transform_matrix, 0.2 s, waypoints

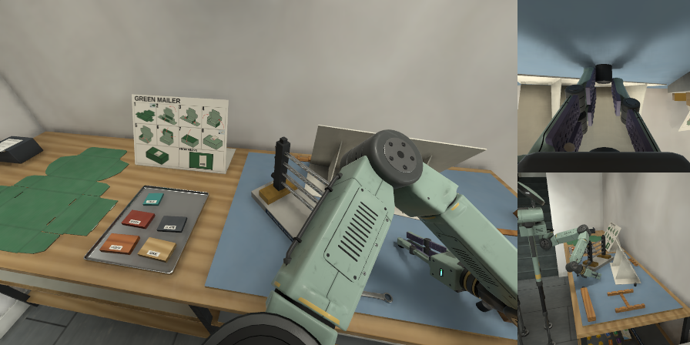R 546 -414 43, 83 19 -53, -23 97 0, 19. Base. Camera 240 3 561, 75 3 -66, 3 -100 0
matrix: -0.515 -0.226 0.827 0.546 -0.117 0.974 0.194 -0.414 -0.849 0.003 -0.528 0.043; gripper: 0.019
base: 0.000 0.000 0.000

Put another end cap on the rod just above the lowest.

matrix: -0.519 -0.227 0.824 0.550 -0.122 0.974 0.192 -0.404 -0.846 -0.001 -0.533 0.078; gripper: 0.000
base: 0.001 0.000 0.000
